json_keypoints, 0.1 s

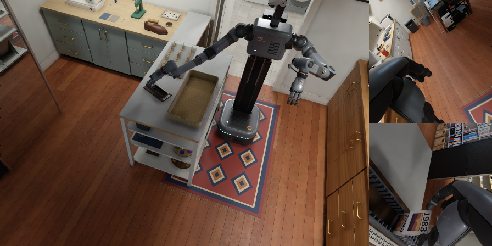R 481 -794 112, -32 -50 -80, 86 -51 -3, 29, tips 16 15 124, 26 77 125, 6 44 70, -13 40 63. L 570 207 380, 0 0 -100, -100 0 0, 96, tips 17 13 122, 29 -106 123, 6 -107 125, -18 -107 121. Base. Camera 1910 -186 1583, -59 -13 -79, -29 96 6
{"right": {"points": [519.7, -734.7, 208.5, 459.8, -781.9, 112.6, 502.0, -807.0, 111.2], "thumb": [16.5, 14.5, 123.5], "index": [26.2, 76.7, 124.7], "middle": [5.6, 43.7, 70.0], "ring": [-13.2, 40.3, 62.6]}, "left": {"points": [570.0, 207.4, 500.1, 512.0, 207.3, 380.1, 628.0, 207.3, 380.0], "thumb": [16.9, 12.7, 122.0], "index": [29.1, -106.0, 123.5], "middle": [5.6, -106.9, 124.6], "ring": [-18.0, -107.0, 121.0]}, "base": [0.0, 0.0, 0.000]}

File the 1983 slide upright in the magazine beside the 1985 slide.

{"right": {"points": [519.9, -733.7, 193.6, 466.0, -785.3, 98.1, 495.3, -802.8, 97.1], "thumb": [17.2, 17.4, 123.3], "index": [26.3, 73.6, 124.7], "middle": [5.6, 43.7, 69.9], "ring": [-13.1, 40.3, 62.5]}, "left": {"points": [570.7, 207.4, 499.8, 512.4, 207.3, 379.9, 628.4, 207.3, 379.7]}}
